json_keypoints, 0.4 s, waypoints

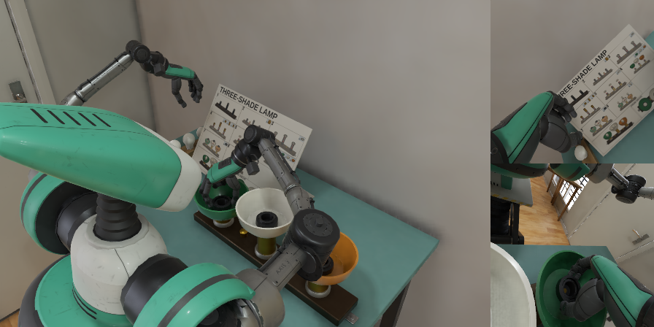R 415 158 101, 0 0 -100, -71 70 0, 48, tips 15 15 124, 24 78 126, 7 78 126, -10 42 56, -22 42 51. L 539 430 273, 15 -3 -99, -96 25 -15, 27, tips 15 -25 125, 21 -68 125, 4 -67 125, -13 -68 122, -27 -71 109. Base. Camera -137 -504 823, 57 59 -57, 71 -70 -1
{"right": {"points": [415.2, 158.9, 221.2, 439.1, 134.3, 101.2, 390.6, 182.5, 101.2], "thumb": [14.7, 14.5, 124.3], "index": [23.7, 77.6, 125.5], "middle": [6.6, 78.3, 125.6], "ring": [-10.0, 42.5, 55.8], "little": [-21.9, 41.9, 50.5]}, "left": {"points": [521.1, 433.3, 391.3, 516.0, 435.6, 269.1, 561.1, 423.6, 276.1], "thumb": [15.2, -25.4, 124.5], "index": [20.8, -67.9, 125.4], "middle": [4.0, -67.4, 125.2], "ring": [-12.6, -68.3, 121.8], "little": [-27.3, -70.7, 109.1]}, "base": [0.0, 0.0, 0.000]}

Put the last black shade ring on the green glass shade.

{"right": {"points": [415.5, 158.7, 216.1, 434.0, 139.2, 96.1, 396.5, 177.5, 96.1], "thumb": [16.6, 28.2, 122.7], "index": [23.3, 71.7, 125.0], "middle": [5.5, 71.5, 123.9], "ring": [-10.2, 42.7, 55.7], "little": [-21.3, 41.5, 50.8]}, "left": {"points": [521.0, 433.3, 391.4, 515.9, 435.6, 269.2, 561.0, 423.6, 276.2], "thumb": [15.3, -25.3, 124.4], "index": [20.8, -68.6, 125.4], "middle": [3.5, -67.5, 125.4], "ring": [-12.6, -68.9, 121.6], "little": [-27.3, -70.5, 109.1]}}
